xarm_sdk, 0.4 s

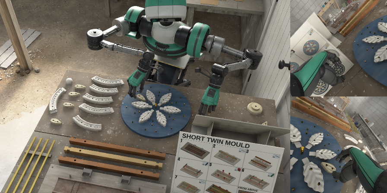R 463 -2 54, 2 1 -100, 95 -31 2, 36, tips 16 21 124, 24 72 126, 6 72 125, -10 43 58, -22 42 53. L 471 377 112, -1 -1 -100, -100 0 1, 39, tips 15 -20 125, 24 -74 126, 6 -74 126, -10 -41 66, -21 -39 60. Base. Camera 1527 523 1309, -62 -28 -73, -42 91 1
right.set_servo_cartesian([463.2, -1.8, 53.9, 178.9, -1.0, 72.0])
right.set_gripper_position(318)
right.move_thumb(15.7, 21.2, 124.2)
right.move_index(24.0, 72.5, 125.6)
right.move_middle(6.3, 71.8, 125.1)
right.move_ring(-9.8, 42.6, 58.5)
right.move_little(-21.9, 41.6, 53.0)
left.set_servo_cartesian([471.4, 377.5, 111.5, 179.7, -0.3, -89.8])
left.set_gripper_position(344)
left.move_thumb(15.4, -19.7, 124.5)
left.move_index(23.8, -73.5, 125.7)
left.move_middle(5.9, -73.6, 125.5)
left.move_ring(-9.9, -40.5, 66.2)
left.move_little(-21.2, -39.5, 59.7)
base.move(0.0, 0.0, 0.0)

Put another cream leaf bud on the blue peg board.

right.set_servo_cartesian([498.1, -97.9, 61.9, 179.5, -0.5, 59.1])
right.set_gripper_position(638)
right.move_thumb(15.4, 3.2, 124.3)
right.move_index(24.0, 90.3, 125.7)
right.move_middle(6.3, 90.5, 125.2)
right.move_ring(-9.8, 41.7, 63.6)
right.move_little(-21.5, 39.7, 58.4)
left.set_servo_cartesian([471.6, 376.9, 111.8, 179.7, -0.3, -89.8])
left.set_gripper_position(346)
left.move_thumb(15.5, -19.8, 124.5)
left.move_index(23.7, -73.5, 125.7)
left.move_middle(5.9, -73.8, 125.6)
left.move_ring(-9.9, -40.5, 66.3)
left.move_little(-21.0, -39.5, 59.7)
base.move(-0.1, 0.0, 0.0)
